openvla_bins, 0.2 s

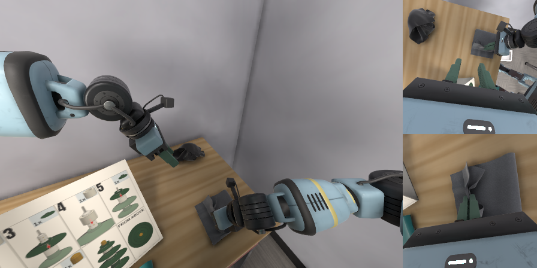R 55 294 489, -38 51 77, 86 -11 49, 2. L -87 66 386, 39 64 66, 44 50 -74, 40. Base. Head -6 34. Camera 1354, 0 -82 -57

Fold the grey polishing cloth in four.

126 129 128 133 134 119 0 128 128 128 128 128 128 92 128 128 128 128 128
